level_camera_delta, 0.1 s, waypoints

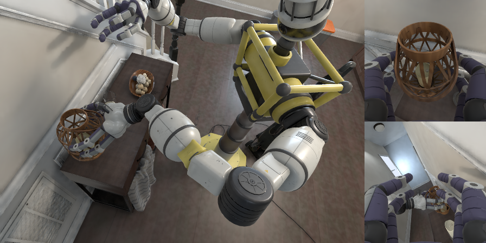R -233 522 762, -41 -1 -91, -82 44 36, 75, tips 29 -50 235, 29 51 234, -29 51 235, -29 -51 234. L -332 831 460, -86 50 -10, -9 5 99, 164, tips 30 97 235, 29 -93 236, -29 -98 236, -29 89 236. Camera 1106, 11 83 55, 99 -13 0

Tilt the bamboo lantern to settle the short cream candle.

R500501500500500500499t500500500i500500500m500500500r500500500 L502527500499500500485t499468501i501545500m502547502r502461501
